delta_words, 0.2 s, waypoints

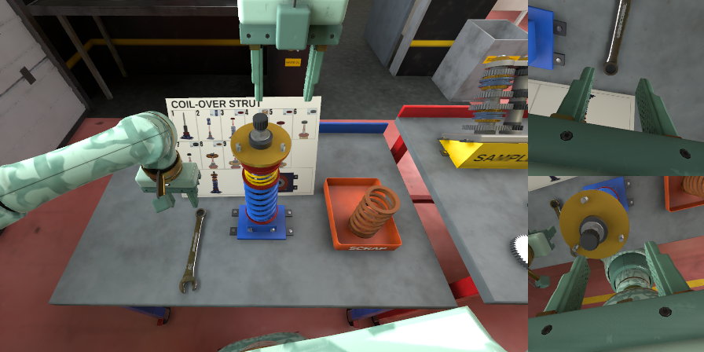R 29 194 301, 0 100 1, 100 0 0, 60. L -191 476 283, 0 100 0, -100 0 1, 45. Base. Head -10 53. Camera 639, 0 80 60, 100 0 0

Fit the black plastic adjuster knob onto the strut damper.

R right 52 up 13 near 8 tipaway 0 L right 0 tipaway 0 E501500
